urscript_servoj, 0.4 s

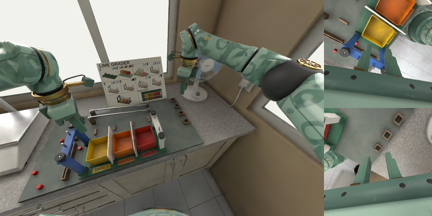R joints 100 11 -86 59 -129 120 120, 570 -81 234, 0 0 -100, 92 -38 0, 31. L joints 104 70 -86 130 143 -121 -129, 340 290 231, -1 0 -100, -78 -63 1, 28. Torso joints 402. Base. Camera 127 3 533, 72 3 -69, 4 -100 0
servoj([1.7426, 0.1951, -1.4967, 1.0272, -2.2547, 2.0990, 2.0867]) # right
rq_move(183) # right
servoj([1.8073, 1.2274, -1.4980, 2.2759, 2.4877, -2.1095, -2.2469]) # left
rq_move(191) # left
set_torso([0.402])
set_base([0.000, 0.000, 0.0000])

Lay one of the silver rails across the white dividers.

servoj([1.7428, 0.1955, -1.4965, 1.0283, -2.2548, 2.0992, 2.0873]) # right
servoj([1.7616, 1.1128, -1.5869, 2.0903, 2.3197, -1.9800, -1.7399]) # left
